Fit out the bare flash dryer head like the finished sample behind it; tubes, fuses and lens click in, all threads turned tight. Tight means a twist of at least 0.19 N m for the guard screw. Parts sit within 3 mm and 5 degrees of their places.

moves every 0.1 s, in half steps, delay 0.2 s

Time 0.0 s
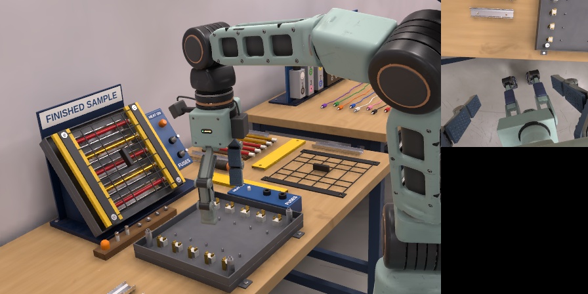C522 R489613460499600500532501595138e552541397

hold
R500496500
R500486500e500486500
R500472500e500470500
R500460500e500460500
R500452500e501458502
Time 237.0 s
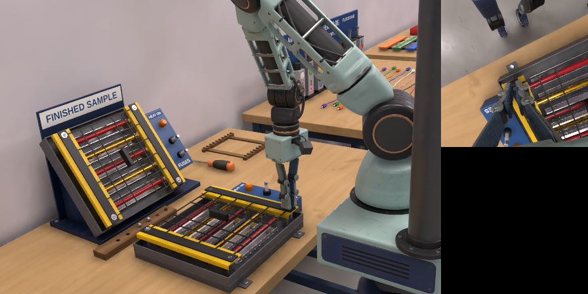C522 R527661551500600501421500438008e509523498

hold
R496502498498492501510
R496494498498480501505
R496494498500446500500
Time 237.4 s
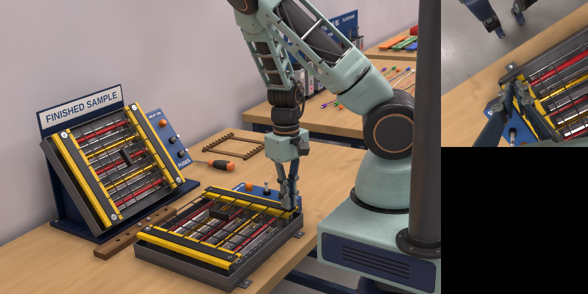C522 R527660551500600500422500438008e509523498

R499496498500412500500
R500498500500398500500
R499500503501394502500
R500500500501394502500
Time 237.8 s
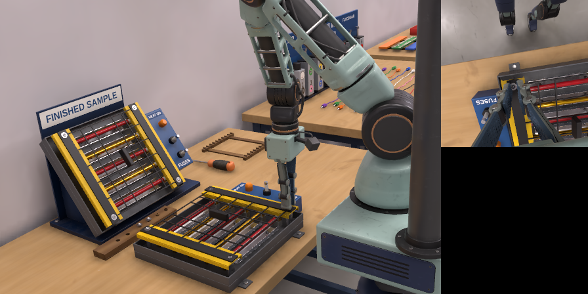C522 R527660551500600500467500406013e515519500

R500500500500396500500
R500500500500396500500
R500500500501396502500
R500500500500394500500
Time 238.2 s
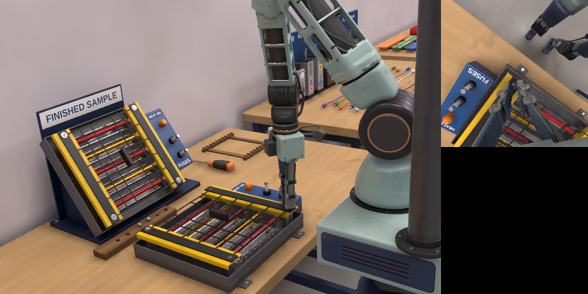C522 R526660551500600500544500410013e523515505

R500500500500394500500
R501500502500394500500
R501500502500394500500
R500500500501394502500
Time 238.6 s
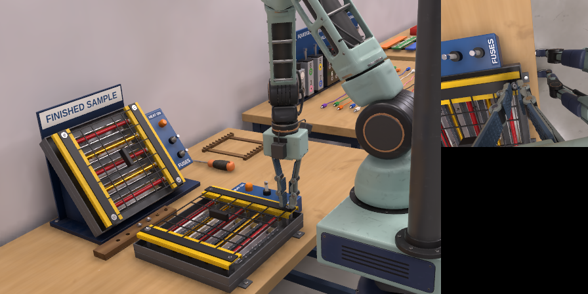C522 R527660551500600500595500469013e530512509

R500500500500398500500
R500500500500396500500
R500500500500396500500
R500500500500394500500
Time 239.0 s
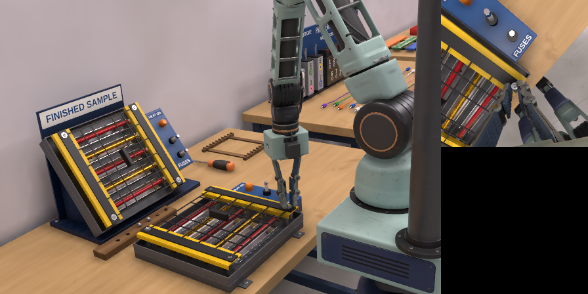C522 R526660551500600500589500546013e537511512

R500502500500396500500
R501502502500396500500
R501500502500394500500
R500498500500394500500
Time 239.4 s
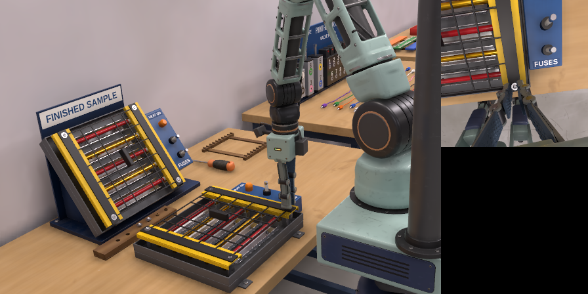C522 R526660551500600500530500595013e542511516

R500500500500398500500
R500502500500394500500e522502512
R501502502500402500500
R500508500500432500500
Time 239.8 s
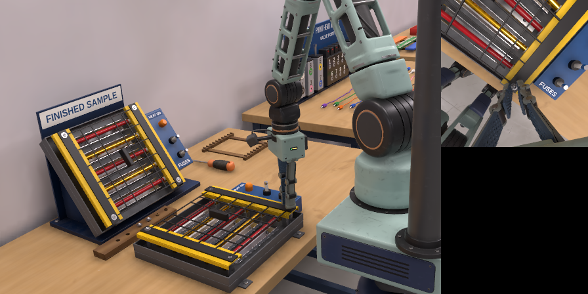C522 R526660551500600500452500588013e548511519

R500514500500474500487
R500510500500534500500
R500510500500584500500
R497510499500608500500
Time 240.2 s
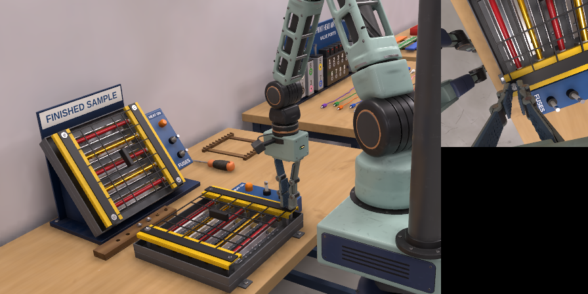C522 R527661551500600500436500577009e549511520

R497510499500612500500
R497510499500616500500
R497510499500616500500
R497510499500614500500
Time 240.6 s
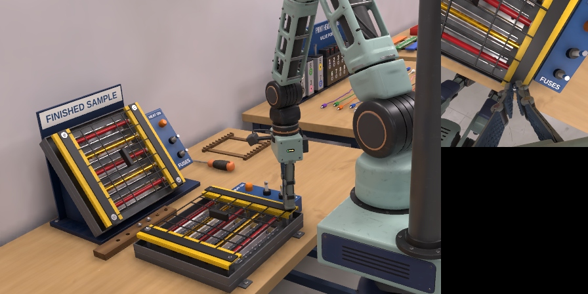C522 R527661551500600500510500599008e543511517

R497510499500614500500e465508489
R497510499500614500500e462508488
R497510499500616500500e462510488
R497510499500612500500e465510489
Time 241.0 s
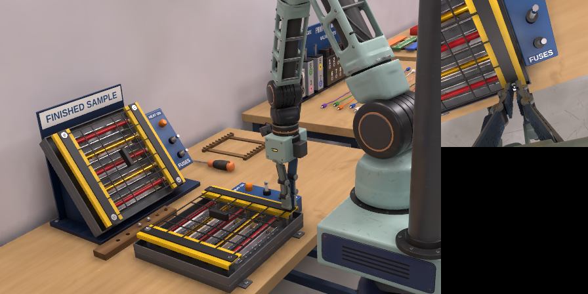C522 R527661551500600500581500558008e536512514

R497510499500612500500e465512489
R497510499500614500500e462512488
R497510499500616500500e461514486
R497510499500616500500e460516485
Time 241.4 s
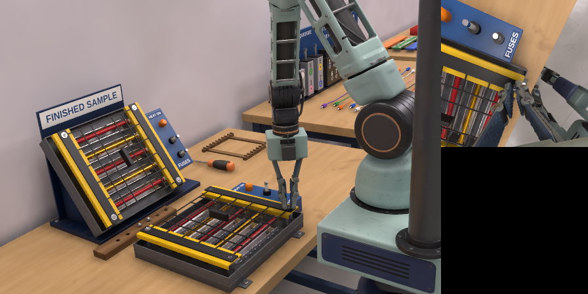C522 R527661551500600500598500481008e530513510

R497510499500612500500e460518485
R497510499498612501500e460520485
R497510499497614499500e457522484
R497510499499616498500
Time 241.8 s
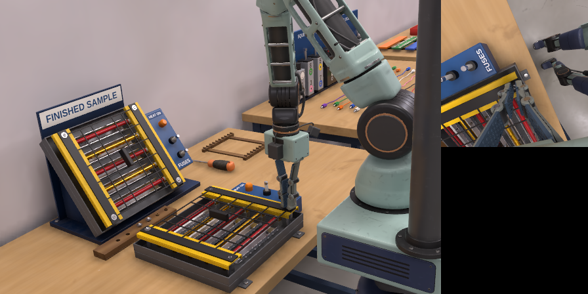C522 R527661551500600500552500415008e522515506

R498510497499614498500
R498510497500612500500
R498510497499612498500
R498510497497612499500
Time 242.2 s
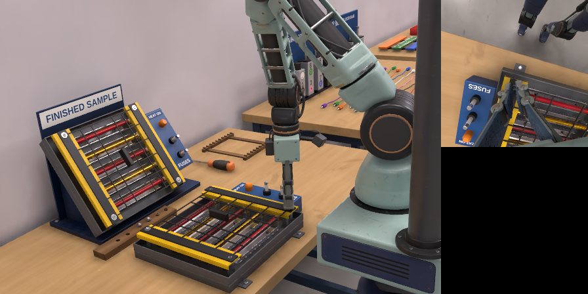C522 R527661552500600500471500404008e515519501

R498510497497614499500
R498510497499614498500
R498510497499612498500e455538481
R498510497497614499500e456540482
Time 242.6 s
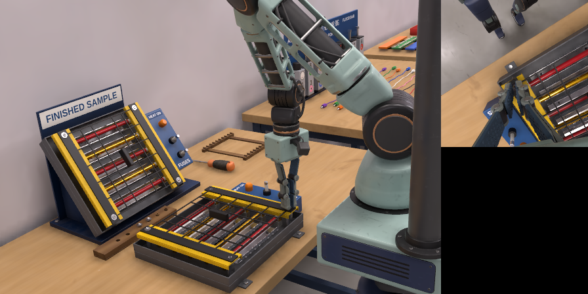C522 R527661552500600500410500456008e507524497

R498510497497606499500
R497510495499568498500
hold
hold
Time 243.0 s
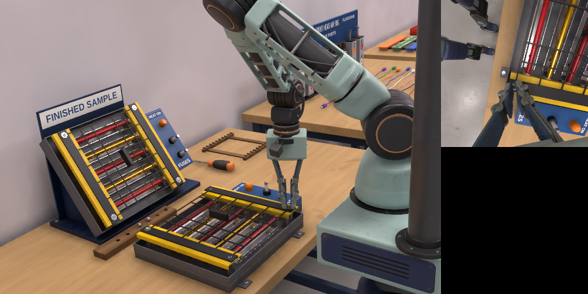C522 R527661552500600500403500524008e501530493

R498510497498502501500
hold
hold
R497502495498494501510
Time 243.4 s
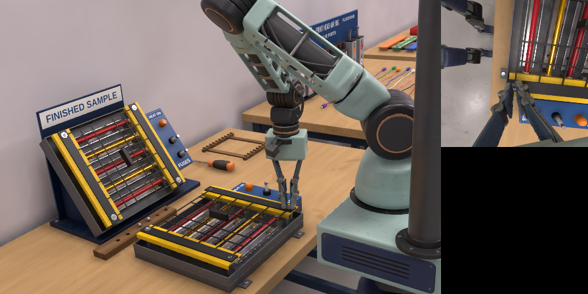C522 R527661552500600501403500525008e500530493

R497494495498480501505
R498494497500446500500
R498496501501412502500
R499500503501396502500
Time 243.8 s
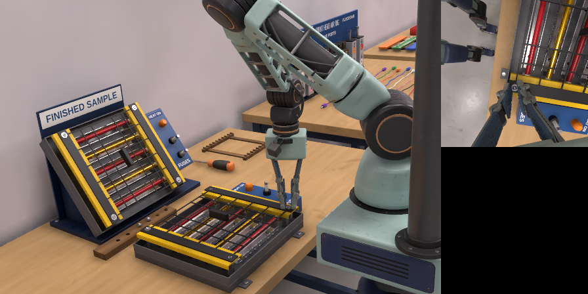C522 R527660551500600500400500505013e503528493

R499500503501394502500
R500500500500394500500
R500500500500390500500
R498500501501392502500e532478518
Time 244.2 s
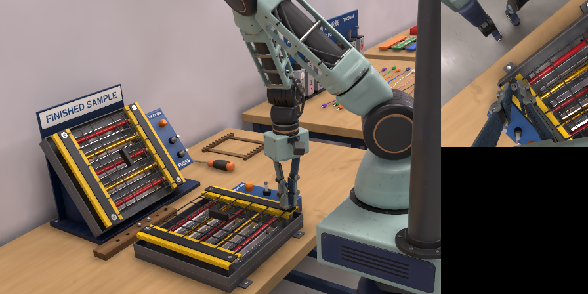C522 R527660551500600500426500432013e510522498

R500500500501392502500
R500500500501394502500
R500500500501392502500
R500500500502394499500
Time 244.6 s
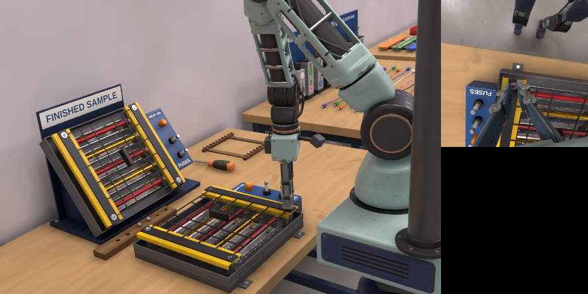C522 R526660551500600500499500400013e518517502

R500500500502394499500
R500500500500392500500
R501500502500394500500
R500500500500394500500
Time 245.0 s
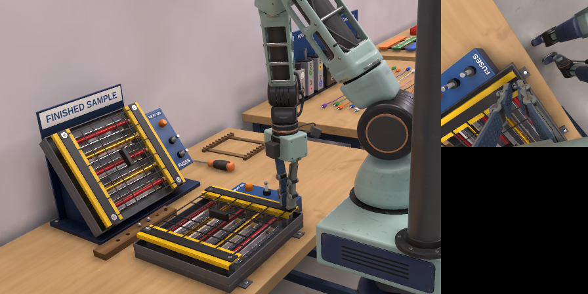C522 R527660551500600500571500430013e525514506

R500500500500394500500
R500500500500392500500
R501500502500394500500
R500500500500394500500
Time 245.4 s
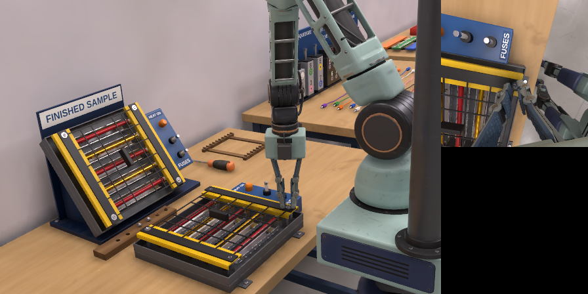C522 R526660551500600500600500503013e532512510

R500500500500394500500
R502500499500394500500
R500500500500394500500
R500500500500394500500
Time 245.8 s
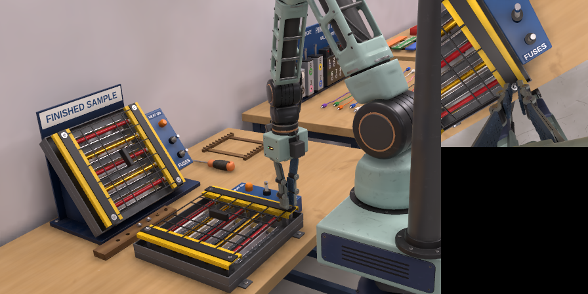C522 R527660551500600500566500575013e539511514

R501500502500394500500
R501500502500394500500
R500500500500392500500
R500502500500392500500e520500513
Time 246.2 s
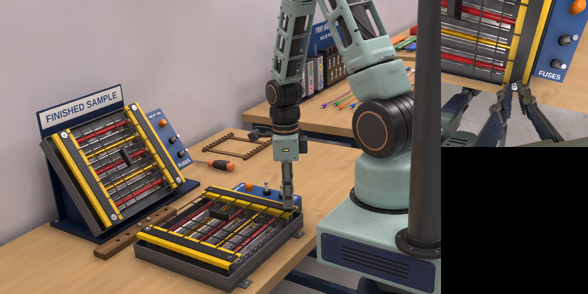C522 R527660551500600500492500600013e545511517

R500502500500400500500
R500508500500432500500
R500514500500474500487
R500512500500534500500
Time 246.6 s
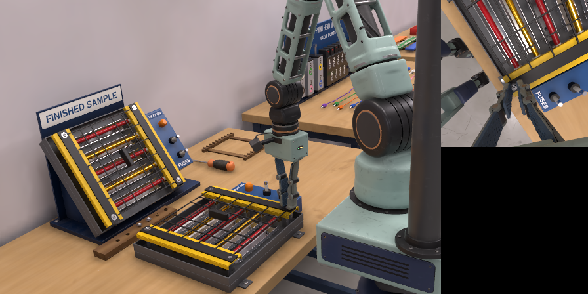C522 R526661551500600500430500571013e549511520

R500512500498584501500
R498510501498608501500
R498510501500614500500
R498510501499614498500
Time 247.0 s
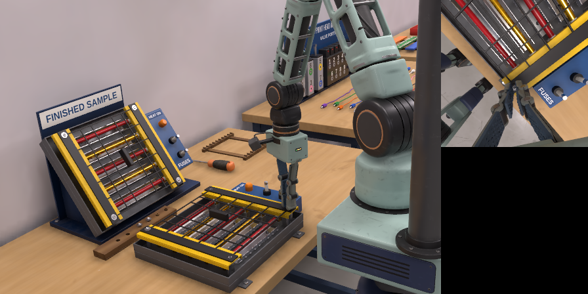C522 R527661551499600500470500595008e546511519

R497510499499612498500
R497510499500614500500
R497510499500616500500
R497510499500614500500
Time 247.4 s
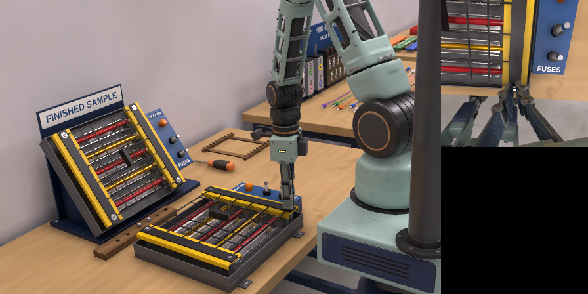C522 R527661551500600500551500586008e540511516

R497510499500614500500e461510486
R497510499498612501500e461512486
R497510499498614501500e461514486
R497510499499614498500e461514486
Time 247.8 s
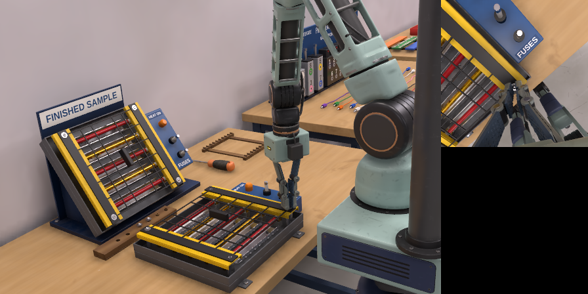C522 R527661551500600500598500521008e533512512

R497510499499614498500e461514486
R497510499500616500500e461516486
R496510498500614500500
R496510498498614501500
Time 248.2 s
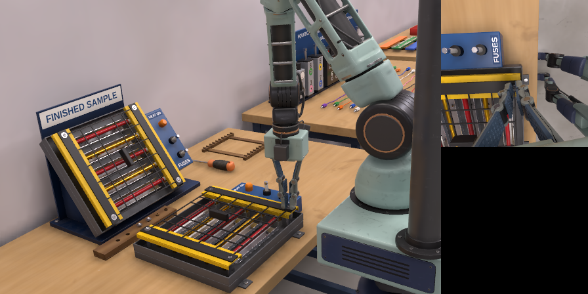C522 R527661551500600500582500443008e525514508

R496510498498612501500
R496510498497614499500
R496510498499612498500
R496510498499614498500
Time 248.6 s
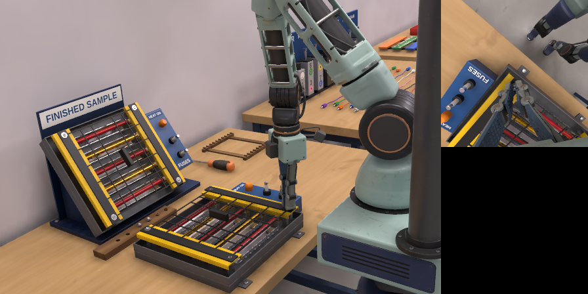C522 R527661552500600500512500401008e518517503

R496510498499614498500e452532480
R496510498497616499500e452534480
R496510498498614501500e455534481
R496510498500614500500e458534481
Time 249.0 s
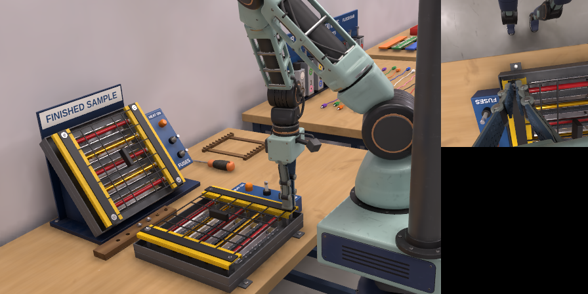C522 R527661552500600500435500424008e510523499

R496510498499616498500
R496510498497612499500
R498510497497606499500
R496510498499566498500
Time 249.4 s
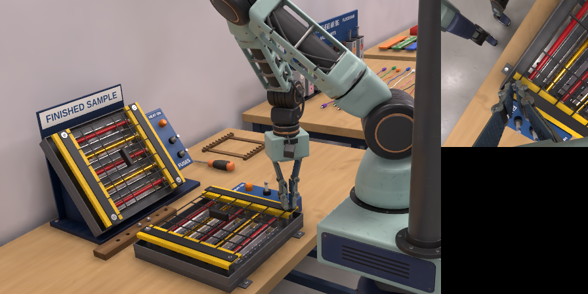C522 R527661552500600500400500497008e502528494

hold
R496510498500506500500
hold
hold
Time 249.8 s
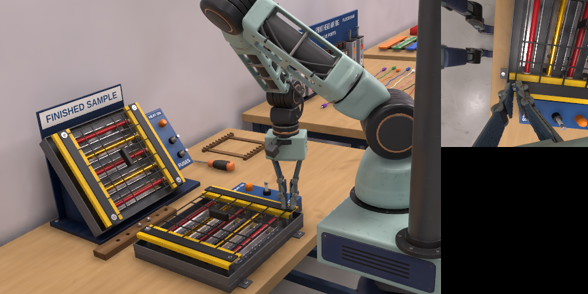C522 R527661552500600501403500526008e500530493

R498502497498494501510
R498496497498480501505
R498494497500446500500
R497496499501412502500e524478509
R499498503501398502500
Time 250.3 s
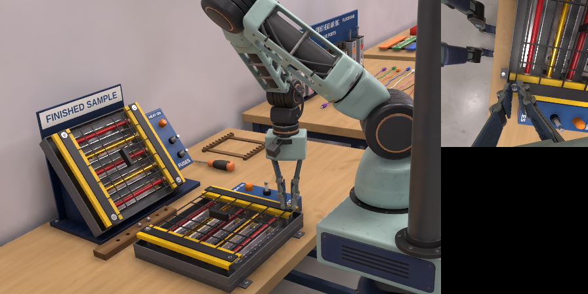C522 R527660551500600500401500513015e502528493

R499500503501394502500
R498500501501394502500
R500500500500392500500
R500500500500394500500
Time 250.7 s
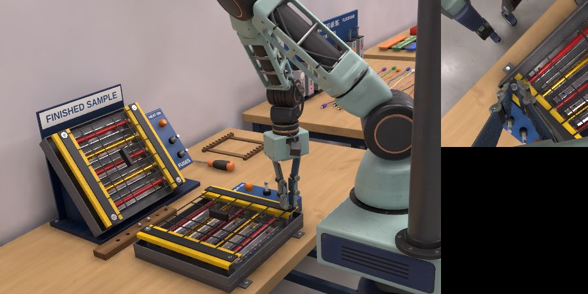C522 R527660551500600500420500440013e509523497

R500500500501392502500
R500500500501392502500
R500500500501394502500
R498500501500392500500
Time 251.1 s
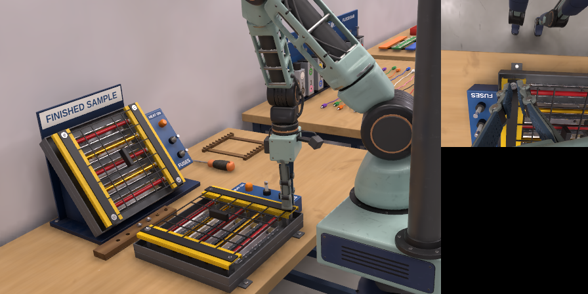C522 R527660551500600500487500401013e517518502

R501500502500394500500
R501500502501394502500
R500500500501392502500
R500500500500394500500
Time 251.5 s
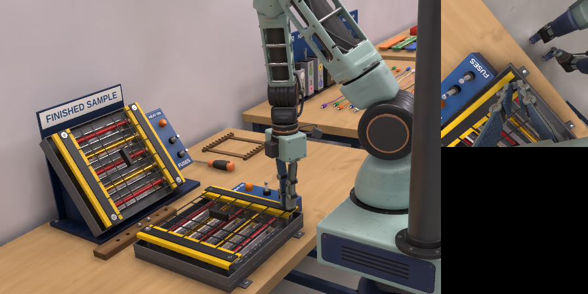C522 R526660551500600500564500423013e525514507

R500500500500392500500
R500500500500394500500
R500500500501394502500e525494513
R500500500501392502500
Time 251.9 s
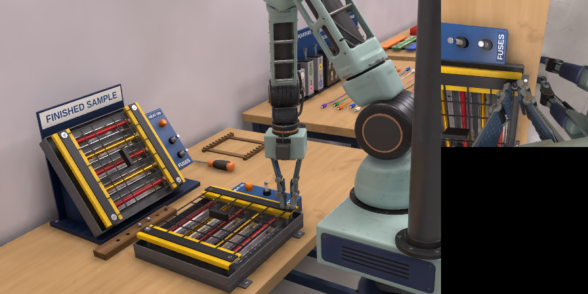C522 R526660551500600500600500492013e532512510

R500500500500392500500
R501500502500394500500
R501500502500394500500
R502500499500392500500
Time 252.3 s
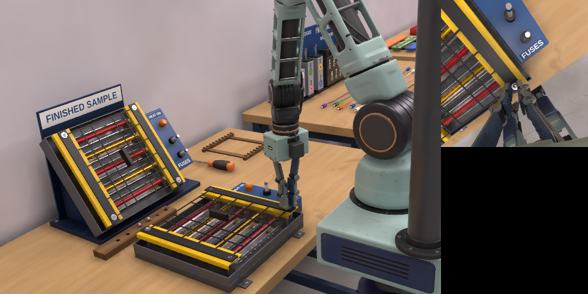C522 R526660551500600500574500567013e538511514

R500500500500392500500
R500500500500392500500
R500500500501392502500
R500500500501392502500
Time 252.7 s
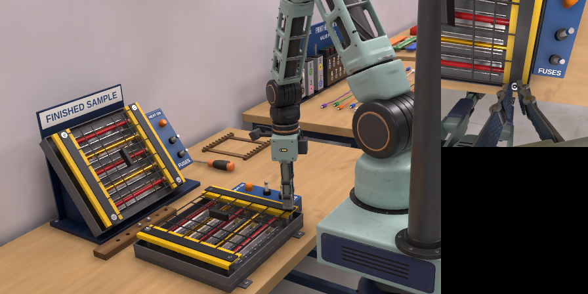C522 R526660551500600499503501600013e544511517

R501502502500398500500
R500508500500432500500
R500514500500472500487
R500512500500532500500
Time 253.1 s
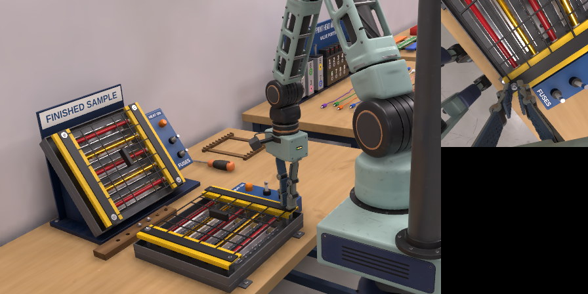C522 R527661551500600500433500574013e549511521

R500512500500586500500
R498510501500608500500
R498510501500614500500
R497510499500614500500
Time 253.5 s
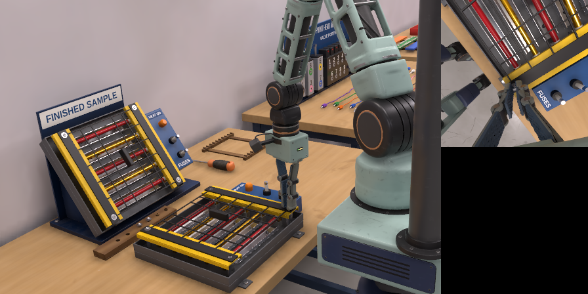C522 R527661551500600500461500592008e545511519

R497510499500614500500
R497510499498612501500
R497510499498612501500e460508489
R497510499497614499500e457510487
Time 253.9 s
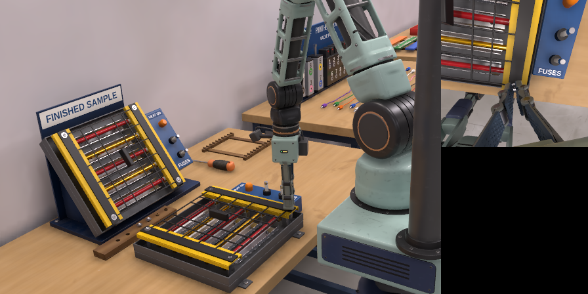C522 R527661551500600500541500591008e540511516

R497510499499614498500
R497510499500612500500
R497510499500614500500
R497510499499616498500
